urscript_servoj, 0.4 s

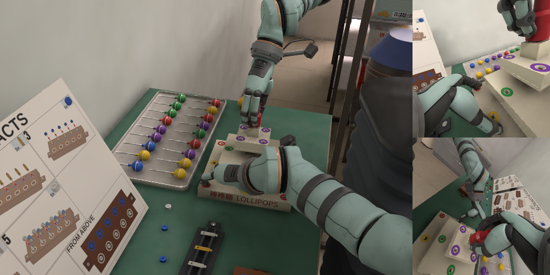R joints 41 49 -58 122 70 -67 29, 357 -74 951, 0 -1 -100, 45 89 -1, 21, tips 12 24 104, 20 58 105, 5 57 105. L joints 22 28 -54 96 32 -42 72, 398 5 834, -8 -54 -84, -98 20 -3, 81, tips 13 8 103, 20 -88 105, 5 -90 105. Torso joints 355. Base. Camera 403 713 1398, 6 -84 -54, -100 -8 2
servoj([0.7085, 0.8584, -1.0155, 2.1215, 1.2187, -1.1677, 0.5057]) # right
rq_move(189) # right
set_thumb([0.012, 0.024, 0.104]) # right
set_index([0.020, 0.058, 0.105]) # right
set_middle([0.005, 0.057, 0.105]) # right
servoj([0.3858, 0.4961, -0.9405, 1.6714, 0.5609, -0.7265, 1.2510]) # left
rq_move(0) # left
set_thumb([0.013, 0.008, 0.103]) # left
set_index([0.020, -0.088, 0.105]) # left
set_middle([0.005, -0.090, 0.105]) # left
set_torso([0.355])
set_base([0.000, 0.000, 0.0000])

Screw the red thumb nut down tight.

servoj([0.7342, 0.8715, -1.0367, 2.1146, 1.2440, -1.1384, 0.4826]) # right
rq_move(248) # right
set_thumb([0.013, 0.041, 0.099]) # right
set_index([0.019, 0.049, 0.103]) # right
set_middle([0.005, 0.047, 0.102]) # right
servoj([0.3734, 0.4897, -0.9365, 1.6657, 0.5365, -0.7175, 1.2501]) # left
set_thumb([0.009, 0.004, 0.103]) # left
set_middle([0.003, -0.089, 0.105]) # left
set_base([0.000, 0.000, -0.0002])
